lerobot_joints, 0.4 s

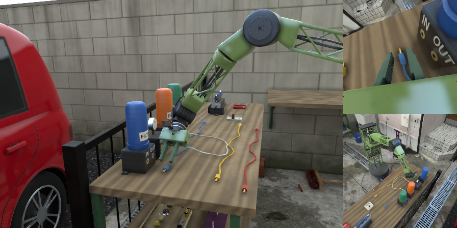R joints -3 69 73 -118 -61 45, 1020 244 39, -7 77 -63, 100 9 0, 32. Torso joints 778. Base. Camera 448 1115 492, 51 -82 -24, -85 -52 -3
{"j1.pos": -3.4, "j2.pos": 68.7, "j3.pos": 73.3, "j4.pos": -117.9, "j5.pos": -61.4, "j6.pos": 44.6, "grip.pos": 31, "t1.pos": 777.9, "forward.pos": 0.0, "left.pos": 0.0, "turn_left.pos": 0.0}

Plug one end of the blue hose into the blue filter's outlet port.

{"j1.pos": -3.5, "j2.pos": 71.4, "j3.pos": 69.8, "j4.pos": -121.1, "j5.pos": -64.1, "j6.pos": 43.8, "grip.pos": 24, "t1.pos": 778.1, "forward.pos": 0.0, "left.pos": 0.0, "turn_left.pos": 0.0}
